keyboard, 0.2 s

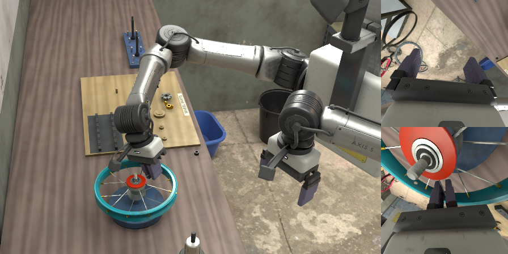R -60 896 999, 31 94 -10, -80 32 51, 8. L 230 690 748, 0 100 0, -64 0 77, 94. Base. Camera 1830, 3 60 80, 100 -5 0

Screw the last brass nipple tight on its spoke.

R> s1 i15 e6 j19
